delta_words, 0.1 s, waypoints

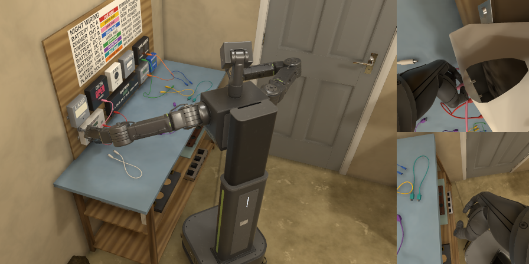R 176 1176 1774, -70 71 3, 61 58 54, 12, tips 14 22 91, 14 57 92, 5 36 62, -8 34 55, -18 33 50. L -515 1281 1526, -1 17 98, 0 -98 17, 0, tips 11 -30 91, 15 -47 93, 6 -38 53, -8 -37 47, -19 -35 43. Base. Camera 2120, 2 64 77, 100 -3 0

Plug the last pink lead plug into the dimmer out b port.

R right 0 open 1t500500500i500500500m500500499r500500500l500500499 L right 1 tipaway 0 open 1t508476482i507525478m500500500r500500499l500500500 B500501500
